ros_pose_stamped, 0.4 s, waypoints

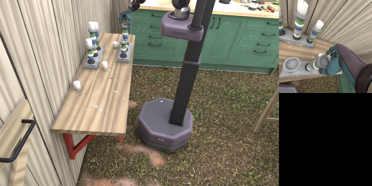R 450 -62 1052, 0 1 -100, 98 -21 0, 34, tips 17 12 125, 15 78 125, 6 45 63, -10 42 56, -22 41 51. Base. Camera -2 1367 1625, 16 -75 -64, -97 -25 6
pose: {position: {x: 0.4504, y: -0.0620, z: 1.0518}, orientation: {x: -0.779, y: -0.627, z: -0.002, w: 0.003}}
gripper: {position: 0.0344}
thumb: {thumb_x: 0.0170, thumb_y: 0.0121, thumb_z: 0.1247}
index: {index_x: 0.0153, index_y: 0.0782, index_z: 0.1253}
middle: {middle_x: 0.0060, middle_y: 0.0447, middle_z: 0.0632}
ring: {ring_x: -0.0102, ring_y: 0.0419, ring_z: 0.0562}
little: {little_x: -0.0216, little_y: 0.0409, little_z: 0.0511}
base: {forward: 0.0000, left: 0.0000, turn_left: 0.000}

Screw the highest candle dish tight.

pose: {position: {x: 0.4472, y: -0.0636, z: 1.0515}, orientation: {x: -0.976, y: -0.218, z: 0.002, w: -0.001}}
gripper: {position: 0.0192}
thumb: {thumb_x: 0.0139, thumb_y: 0.0287, thumb_z: 0.1227}
index: {index_x: 0.0167, index_y: 0.0588, index_z: 0.1217}
middle: {middle_x: 0.0060, middle_y: 0.0448, middle_z: 0.0632}
ring: {ring_x: -0.0101, ring_y: 0.0434, ring_z: 0.0555}
little: {little_x: -0.0214, little_y: 0.0417, little_z: 0.0504}
base: {forward: 0.0000, left: -0.0001, turn_left: 0.000}
